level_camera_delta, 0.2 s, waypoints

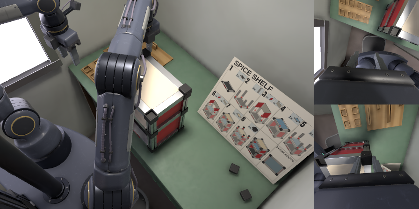R -46 668 656, 0 100 0, 76 0 64, 32. L -288 600 564, 0 100 0, 81 0 -59, 48. Base. Camera 1746, 0 85 53, 100 0 0

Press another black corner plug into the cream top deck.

R500503500499500500520 L500500500 B500500500
